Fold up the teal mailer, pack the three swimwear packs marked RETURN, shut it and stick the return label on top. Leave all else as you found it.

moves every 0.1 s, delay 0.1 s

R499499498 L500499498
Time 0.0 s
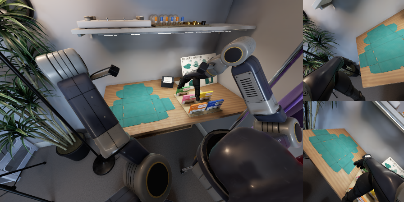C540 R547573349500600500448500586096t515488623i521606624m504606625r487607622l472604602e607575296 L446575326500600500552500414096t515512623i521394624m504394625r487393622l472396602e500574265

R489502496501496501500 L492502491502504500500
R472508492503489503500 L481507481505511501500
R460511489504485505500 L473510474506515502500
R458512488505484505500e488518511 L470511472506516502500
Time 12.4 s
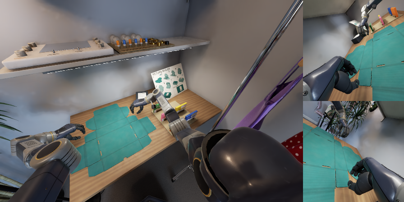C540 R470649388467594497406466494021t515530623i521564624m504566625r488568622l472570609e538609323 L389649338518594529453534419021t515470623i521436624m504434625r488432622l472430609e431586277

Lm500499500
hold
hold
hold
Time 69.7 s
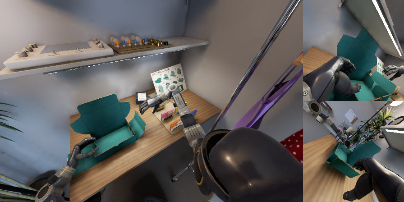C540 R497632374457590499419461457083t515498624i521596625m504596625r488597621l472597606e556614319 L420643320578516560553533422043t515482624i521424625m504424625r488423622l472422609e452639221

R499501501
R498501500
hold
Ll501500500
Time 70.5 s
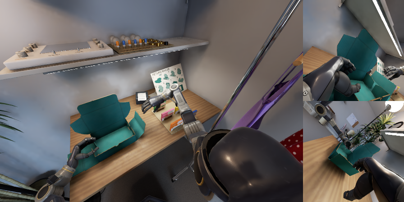C540 R499635376454589499421459454077t515501624i521593625m504593625r488593621l472595607e555612320 L420643320579516560553532422042t514482624i521424625m504424625r488424622l473423609e452639221

R496528498499498503500t500508500i500496500m500498500l500497501 Lt494505500
R484516491t500502500i500498500m500497500 Ll500499500
R469501482499500502500t500507500i500496500e495515488
R462492477498500501500t500498500i499500500 L496515501t495503499r493494500
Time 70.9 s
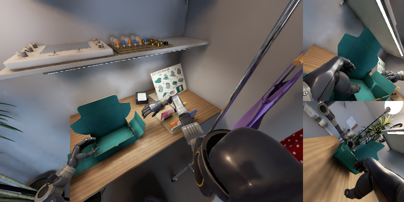C540 R496644374451587497424455453068t515507624i521589625m504590625r488590621l472591608e553615318 L421643320579516559554529421044t513483625i521424625m504424625r488425621l473423609e452639220

R464490478497499500500i500501500 Ll499498500
R477494486i500501500 Lt495503499
R491499496 Lr493493501
Lt496503499
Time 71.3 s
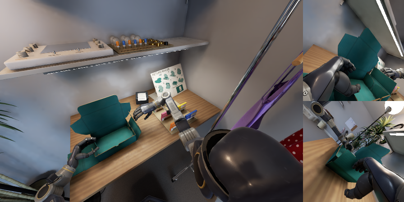C540 R483641365450586494425453454068t515505624i521588625m504588625r488590621l472591608e550620314 L421643320579516559554529421043t514482624i521424625m504424625r488426621l473422609e452639221

Lr493492501
hold
hold
Lr492492501
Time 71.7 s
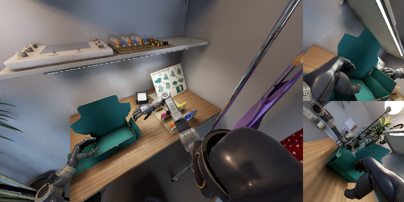C540 R483641365450586494425453454068t515505624i521588625m504588625r488590621l472591608e550620314 L421643320579516559554529421043t515482624i521424625m504424625r488425621l473422609e452639221

R497501502 Lt495504500
Ri500501500
Lt496503501
Lr492492500
hold
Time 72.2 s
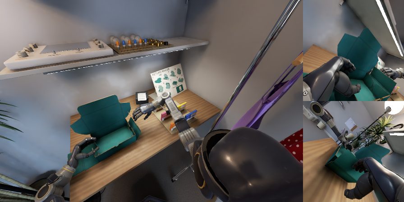C540 R482641366450586494425453454068t515505624i521588625m504588625r488590621l472591608e550620314 L421643320579516559554530421044t515483624i521424625m504424625r488424622l472421609e452639221

Lt493504500r494494500l500501500
R499501500 L498514500497500499500
Lt492504499
Ri501501500 Lr495493501
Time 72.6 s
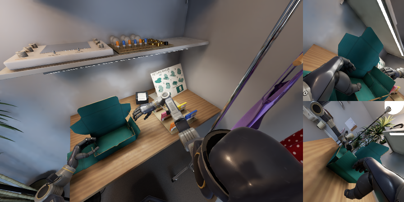C540 R483641365450586494425453454068t515505624i521588625m504588625r488590621l472591608e550620314 L421643320579517559553529421042t517481625i521424625m504424625r486423622l472422609e452639221

R494500499500501500500t500505500i500495500m500495500r500495500l500493501 L498513501499500499500t491505499
R479498492499502500500l500492501 L498512500502500501500r495494501
R465497486499502500500i500495500m500495500r500495500l500493501 L498512499504499502500t490506499
R462501483501499501500t500504500i500495500m500495500r500495500l500495500 L498512499503499502500r496496500
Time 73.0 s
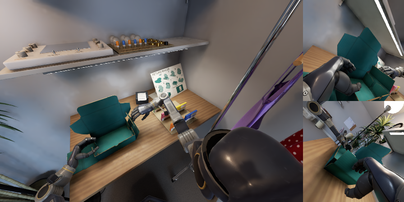C540 R477640363450586494424452456060t515509624i521583625m504584625r488585621l472584609e549621313 L420643320578517560553533422041t518480625i521424625m504424625r486421622l472422609e452639221

R465506483504496502500t500504500i500495500m500495500r500495500l500496500 L499512499500500500500t489507499
R468512484507497502500t500504500i500495500m500495500r500495500l500496500 Lt488508499r497498500
R473515486509500500500t500504500i500495500m500495500r500495500l500496500e496509489 Lt488509499r498499500
R482514490511502495500t500504500i500495500m500495500r500495500l500496500 Lt487510499r498500500
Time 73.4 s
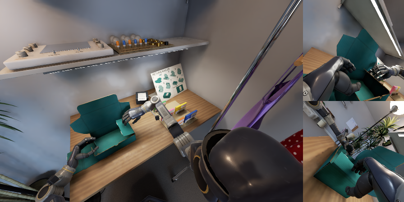C540 R463643356448585498427454450049t515513624i521577625m504578625r488579621l472579609e544624310 L420643320578516560552535422040t517479624i521424625m504424625r486420622l472422609e452639221

R491512496513503491500t500504500m500495500r500495500l500496500 Lt487510498r498500500
R496511499514502490500t500504500i500501500m500495500r500495500l500496500 Lt486511498r499501500
R498510500514502490500t500499500m500495500r500495500l500496500
R499509501513502491500t500499500m500495500r500495500l500495500 Lt485512499r499501499
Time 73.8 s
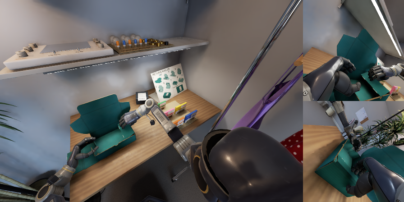C540 R460648355459590517421474445041t515517624i521575625m504572625r488573621l472573609e544626306 L420643320578516560553535422040t517479624i521424625m504424625r486422622l472422609e452639221

R499509501513501492500t500501500i500499500m499500500l500498500
R499508501512501494500t500509499i500496500m500499500l500499500 Lt484512498r499501500
R500507502511501496500 Lt484512498
R501506503510500497500t500508499i500496500r500498500l500499500 Lt483513498
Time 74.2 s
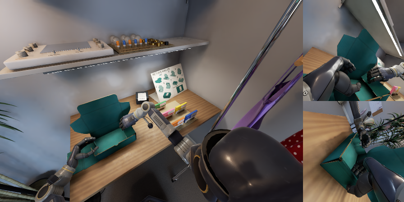C540 R460652356469589534418493444037t515520624i521575625m504570625r488569621l472570609e545628304 L420643320578516560553534422041t517480624i521424625m504424625r487423621l472422609e452639221

R501506502509500498500i500494499m500497499r500497500l500498500 Lr499501500
R501506503507501500500i500493499l500497500
R502505503506500502500m500497500r500498500 Lt483513498r499501500
R502503503506500503500t500503500i500496500r500498500l500498500 Lt483514498r499501500
